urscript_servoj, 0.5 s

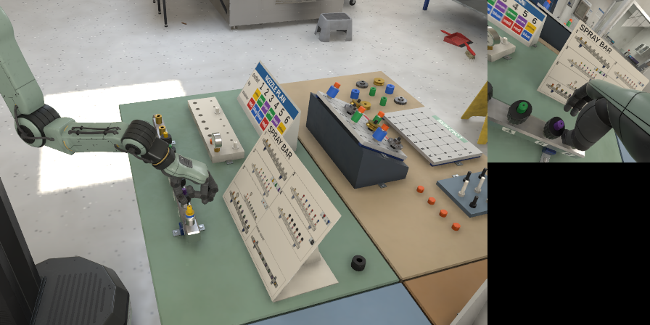R joints 31 10 97 20 -75 -33, 586 -208 117, 0 -1 -100, 100 4 0, 39, tips 13 31 147, 30 89 150, 8 89 150, -13 49 79. Torso joints 823. Base. Camera 583 -1159 977, 12 78 -61, 99 -13 3
servoj([0.5398, 0.1779, 1.6869, 0.3422, -1.3118, -0.5721])
rq_move(170)
set_thumb([0.013, 0.031, 0.147])
set_index([0.030, 0.089, 0.150])
set_middle([0.008, 0.089, 0.150])
set_ring([-0.013, 0.049, 0.079])
set_torso([0.823])
set_base([0.000, 0.000, 0.0000])

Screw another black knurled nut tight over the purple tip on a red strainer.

servoj([0.5398, 0.1087, 1.7724, 0.3407, -1.3316, -0.5662])
rq_move(146)
set_thumb([0.019, 0.021, 0.149])
set_middle([0.008, 0.090, 0.150])
set_ring([-0.013, 0.049, 0.078])
set_base([0.000, 0.000, 0.0009])
